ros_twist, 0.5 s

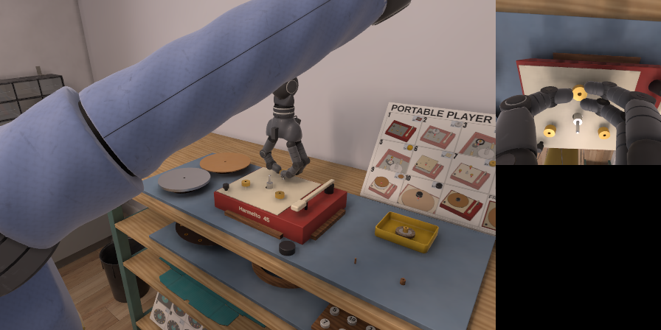R 802 -121 84, -1 0 -100, -2 -100 0, 13, tips 0 -20 158, 15 18 160, -15 14 160. Base. Camera 29 -657 506, 69 61 -39, 65 -76 -3

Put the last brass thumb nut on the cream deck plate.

twist: {linear: {x: 0.000, y: -0.001, z: -0.010}, angular: {x: 0.00, y: 0.00, z: 0.00}}
gripper: {position: 0.000}
thumb: {thumb_x: 0.000, thumb_y: 0.000, thumb_z: 0.000}
index: {index_x: 0.000, index_y: 0.000, index_z: 0.000}
middle: {middle_x: 0.000, middle_y: 0.000, middle_z: 0.000}
cmd_vel: {linear: {x: 0.000, y: 0.000}, angular: {z: 0.000}}
